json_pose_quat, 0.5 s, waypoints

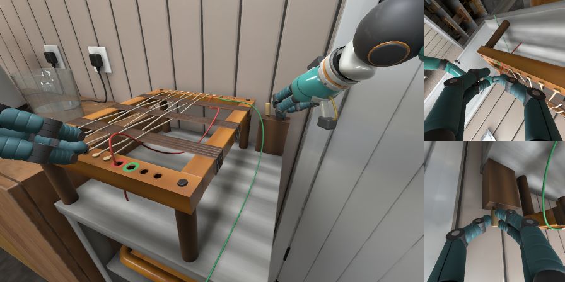R 635 -73 129, 70 26 -66, -35 94 0, 7, tips 0 -13 146, 12 9 147, -12 12 147. L 320 203 180, 37 -83 -41, 64 55 -53, 15, tips 0 16 146, 12 -15 147, -12 -15 146. Base. Head 12 30. Camera 194 19 278, 85 18 -50, 21 -98 0
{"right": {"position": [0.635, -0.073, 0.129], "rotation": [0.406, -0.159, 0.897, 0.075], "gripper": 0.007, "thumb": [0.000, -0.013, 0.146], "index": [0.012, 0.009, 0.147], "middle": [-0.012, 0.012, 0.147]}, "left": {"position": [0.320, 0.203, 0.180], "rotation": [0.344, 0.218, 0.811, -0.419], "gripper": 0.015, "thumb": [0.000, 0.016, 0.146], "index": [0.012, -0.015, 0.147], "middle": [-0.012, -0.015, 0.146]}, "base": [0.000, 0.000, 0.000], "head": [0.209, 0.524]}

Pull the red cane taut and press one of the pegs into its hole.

{"right": {"position": [0.632, -0.070, 0.153], "rotation": [0.397, -0.173, 0.898, 0.075], "gripper": 0.000, "thumb": [0.000, -0.005, 0.144], "index": [0.012, 0.007, 0.145], "middle": [-0.012, 0.007, 0.145]}, "left": {"position": [0.307, 0.221, 0.132], "rotation": [0.504, 0.298, 0.739, -0.333], "thumb": [0.000, 0.017, 0.146], "index": [0.012, -0.016, 0.147], "middle": [-0.012, -0.016, 0.146]}}
